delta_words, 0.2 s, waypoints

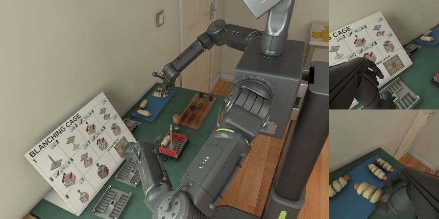R -49 764 1189, -34 94 -9, 21 17 96, 13, tips 12 21 104, 14 57 105, 5 37 55, -8 34 50, -18 33 45. L -143 725 689, 9 93 35, 80 14 -58, 18, tips 14 -18 91, 14 -61 92, 5 -36 62, -8 -34 55, -18 -33 50. Base. Camera 855, -3 59 81, 100 5 0

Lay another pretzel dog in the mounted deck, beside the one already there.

R right 39 up 33 near 72 ccw 20 close 13t502513497i501488497m500500498r500500499l500500499 L right 0 tipaway 0 open 1t500500500i500500500m500500499r500500499l500500500 B500500500
